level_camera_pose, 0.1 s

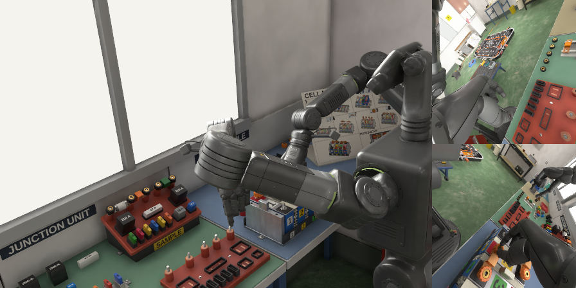R 187 735 1225, 0 100 1, -59 1 -81, 1, tips 15 35 124, 16 58 126, 6 44 74, -10 40 66, -21 39 59. L -19 669 1010, 0 100 0, -17 0 99, 20, tips 15 -22 124, 15 -71 126, 7 -43 74, -10 -40 66, -22 -39 59. Base. Camera 1724, -3 41 91, 100 8 0
R547684556500600501441501419001t500500500i500500500m500500500r500500500l500500500 L495667502500600500483500599020t500500500i500500500m500500500r500500500l500500500 B500500500

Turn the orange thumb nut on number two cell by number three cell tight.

R547685557500600501419501441001i500501500 L495667503500600500483500599020l501500499
